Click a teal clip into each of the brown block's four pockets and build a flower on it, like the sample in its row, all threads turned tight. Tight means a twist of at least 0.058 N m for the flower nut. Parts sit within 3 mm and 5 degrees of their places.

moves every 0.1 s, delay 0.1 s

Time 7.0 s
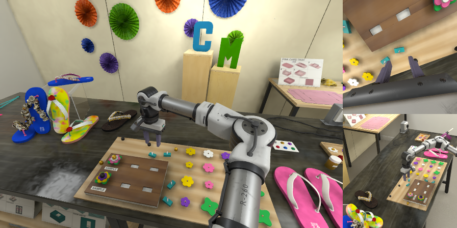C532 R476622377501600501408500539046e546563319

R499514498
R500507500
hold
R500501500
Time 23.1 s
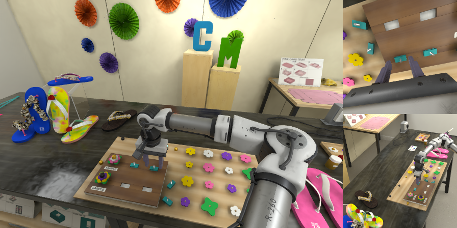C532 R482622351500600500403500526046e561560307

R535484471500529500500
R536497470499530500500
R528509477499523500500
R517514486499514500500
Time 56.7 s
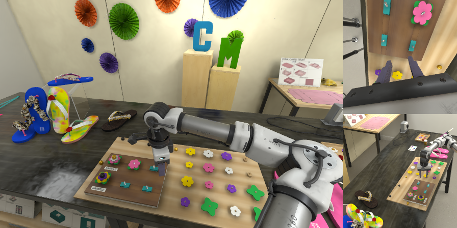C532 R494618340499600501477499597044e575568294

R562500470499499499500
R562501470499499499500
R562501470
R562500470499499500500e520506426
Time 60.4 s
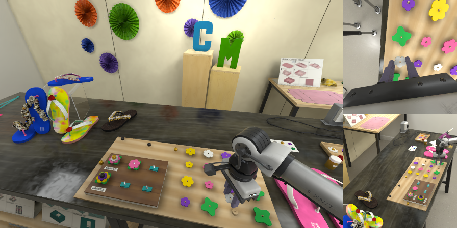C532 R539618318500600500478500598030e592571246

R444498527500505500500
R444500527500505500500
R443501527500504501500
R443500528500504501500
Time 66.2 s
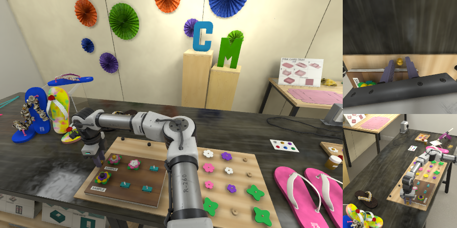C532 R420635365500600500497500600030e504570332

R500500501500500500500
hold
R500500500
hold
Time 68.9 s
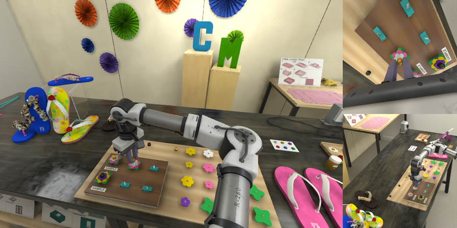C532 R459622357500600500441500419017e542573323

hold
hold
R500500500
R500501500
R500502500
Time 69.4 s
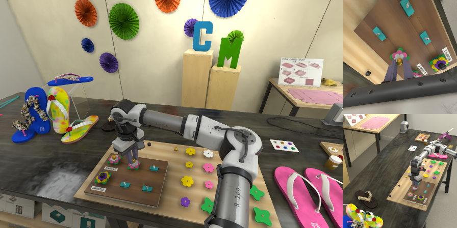C532 R459623357500600500441500420017e542573323

R501504501
R501505501
R500506500500503500500
R499504500500524500500e499504501
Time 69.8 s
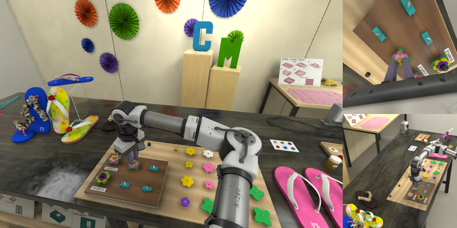C532 R459625357500600500440500420017e542574323

R500501500500546500500e500500500
R500501500500558500500
R500501500500560500500
R500501500500560500500
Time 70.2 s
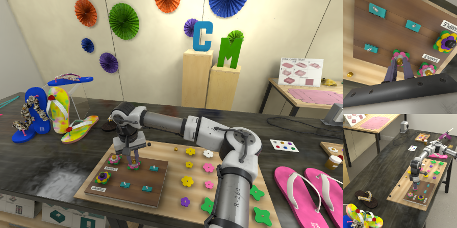C532 R459625357500600500401500483017e542573323

R500501500500560500500
R500501500500560500500
R500501500500560500500
R501501500500560500500
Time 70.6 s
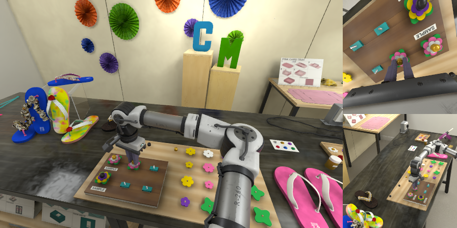C532 R459625357500600500423500564017e542569323

R501501500501560500500
R501501500500560499500
R500501500500561499500
R500501500500561500500
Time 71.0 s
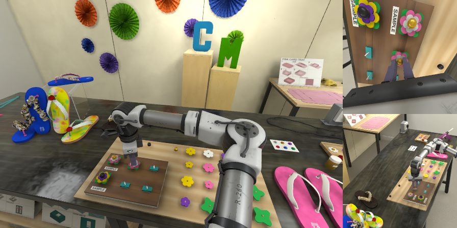C532 R459625357500600500499500600017e542565322

R501501500500560500500
R501501500500560500500
R501501500500560499500
R501501500500560499500
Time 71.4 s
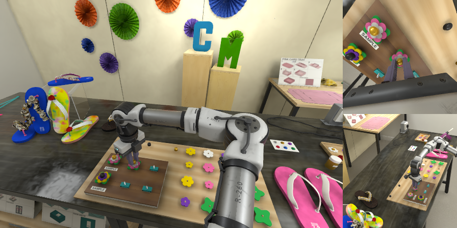C532 R459625357500600500576500565017e541560321

R501501500500560500500
R501501500500561500500
R501501500500561499500e498492498
R501501500500560499500e500503501
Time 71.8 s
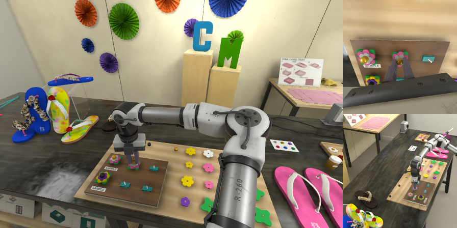C532 R459625357500600500599500484017e540555320

R501501500500560500500
R501501500500560500500e500500500
R501501500500560499500e500503501
R501501500500560499500
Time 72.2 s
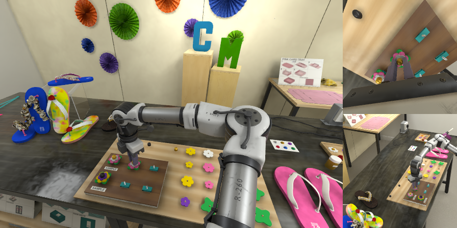C532 R459625357499600500552500414017e541556320

R501501500500556499500
R501501500500536499500
R501501501500515500500
hold
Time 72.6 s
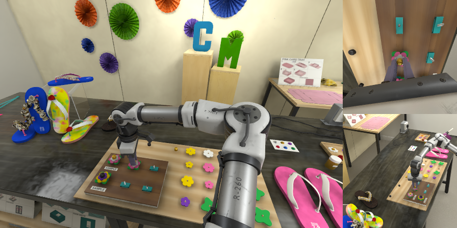C532 R459625357500600500500500400017e540552319

hold
R501501500500499499510
R501501500500499499507
hold
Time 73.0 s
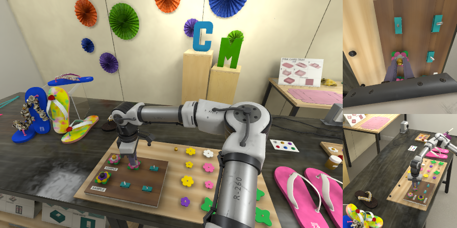C532 R459625357500600500499500400025e539552319

hold
R500499500500496500500
R499499500500475500500
R499500501500453500500e504516504
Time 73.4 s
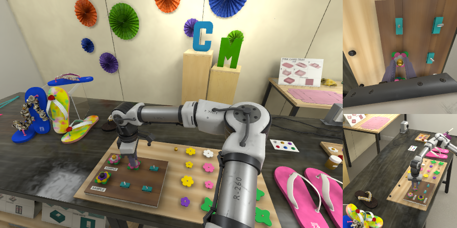C532 R459625357500600500514500401024e540553319

R500501501500441500500
R500501500499439500500
R500500499499439500500
R499500500500439500500
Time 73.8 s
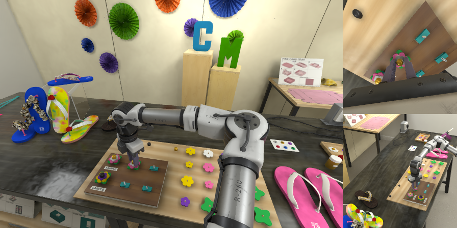C532 R459625357500600500584500446024e541560321

R500500500500439500500
R500500500500439500500
R500500500500439500500
R500500500500439500500
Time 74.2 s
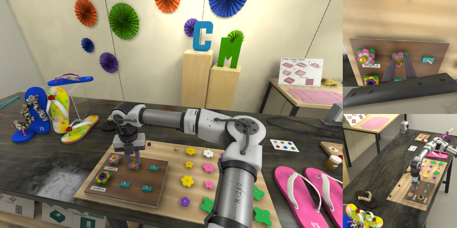C532 R459625357500600500595500530024e542564322

R500500500499439500500
R500500500499439500500
R500501500500439500500
R500500500500439500500
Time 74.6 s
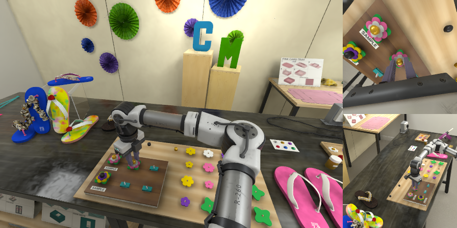C532 R459625357500600500537500593024e542568322

R500500500500439500500e500511502
R499500500499439500500
R500501500499439500500
R500500500500439500500
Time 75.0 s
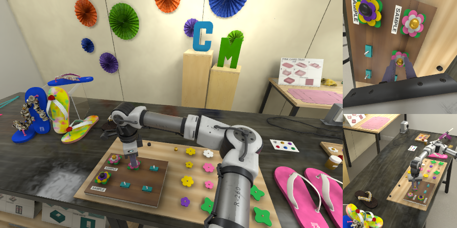C532 R459625357500600500452500588024e542572323

R500500500500439500500
R500500500500438500500
R500500500499439500500
R500500500499439500500
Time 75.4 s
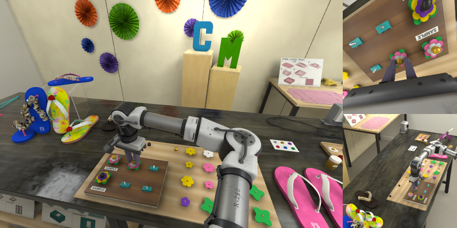C532 R459625357500600500402500519024e542575323

R500500500500439500500e500510501
R500500500500439500500
R500500499500439500500
R500500500500443500489
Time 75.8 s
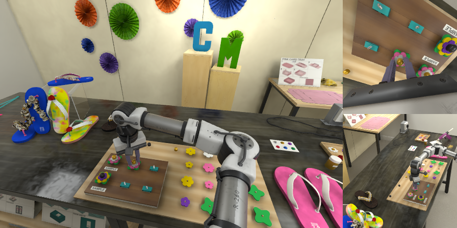C532 R459625357500600500423500436024e542578324

R500500500500463500500
hold
hold
R500500500500500500500
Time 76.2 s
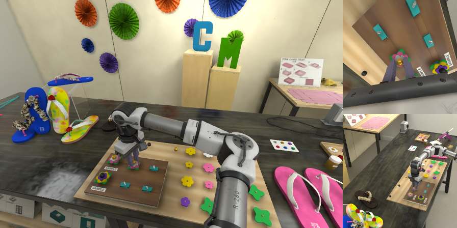C532 R459625357500600500448500415017e542579324

hold
hold
R500500500500500500494
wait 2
R500500500500525500500
R500500500500550500500
R500500500500561500500
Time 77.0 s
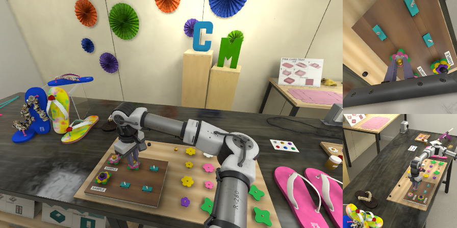C532 R459625357500600500429500429017e542578324

R500500500500562500500
R500500500500562500500e499496500
R500500500500562500500
R500500500500562500500
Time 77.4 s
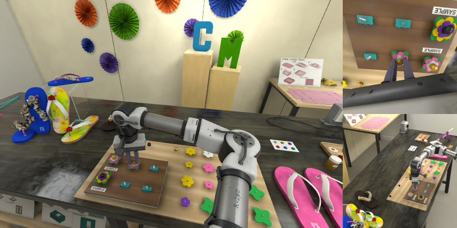C532 R459625357500600500401500510017e542575323

R500500500500562500500
R500500500500562499500
R500500500500562499500
R500500500501562500500e501496499
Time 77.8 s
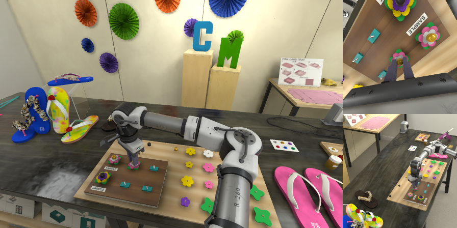C532 R459625357500600500446500584017e542572323

R500500500501562500500
R500500500500562500500
R500500500500563500500
R501500500500563500500
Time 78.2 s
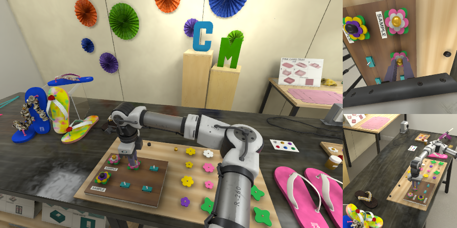C532 R459625357500600500532500595017e542569323

R501500500500562500500
R500500500500562500500
R500500500500562500500
R500500500500562500500
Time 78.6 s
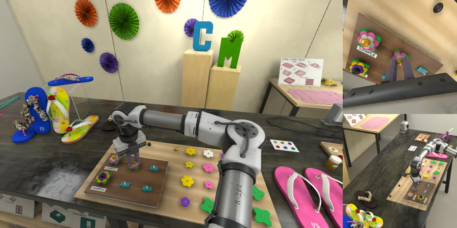C532 R459625357500600500594500534017e542565322

R501500500500562500500
R501500500500562500500e498490498
R501500500500562499500
R500500500500562499500
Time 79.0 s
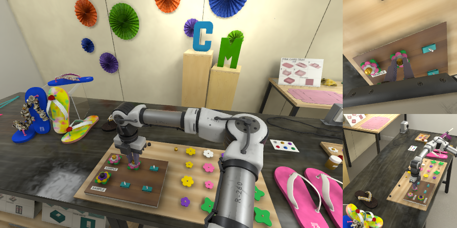C532 R459625357499600500585500448017e541560321

R501500500501562500500
R501500500501562500500
R501500501500558500510
R501500501500538499506e497494499
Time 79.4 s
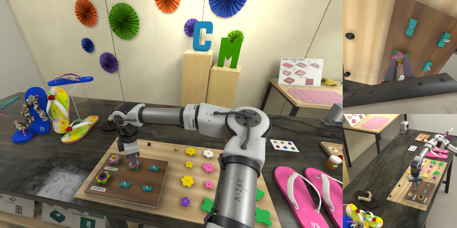C532 R459625357499600500513500401017e540554319

hold
hold
R501500500500500500500
hold
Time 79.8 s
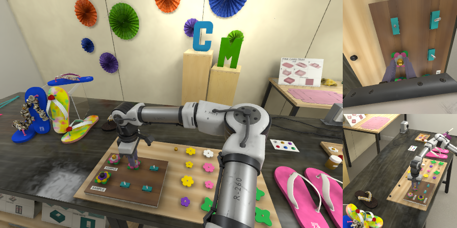C532 R459625357500600500490500400023e540554319

R499500500
hold
hold
hold
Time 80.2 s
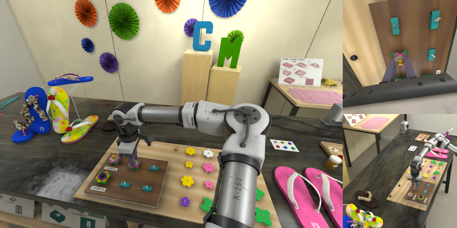C532 R459625357500600500490500400023e540554319

R500500500500475500500
R500500500500450500500
R500500500500439500500
R500500500500438500500
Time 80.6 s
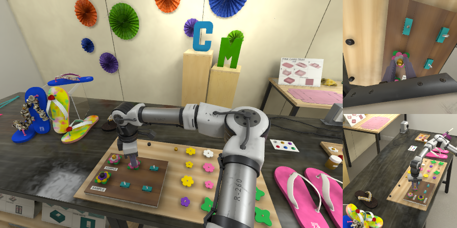C532 R459625357500600500545500411023e541557320

R500500499500438500500
R500500500500438500500
R500500500500438500500
R500500500500437500500
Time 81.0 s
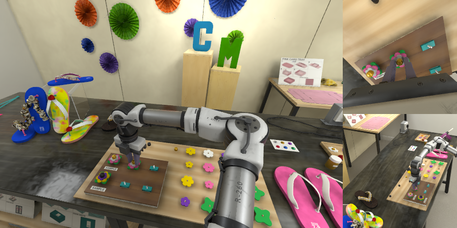C532 R459625357500600500598500479023e542562321

R500500500500437500500
R500500500500438500500
R499500500500438500500
R500500500500438499500e500513503
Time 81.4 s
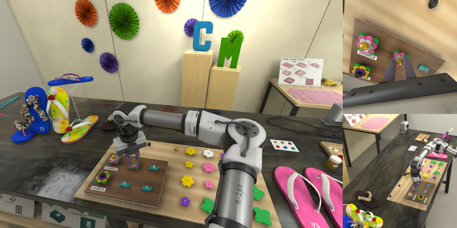C532 R459625357500600500577500564023e542567322

R500500500500438500500
R500500500499438500500
R500500500499438500500
R500500500500438500500
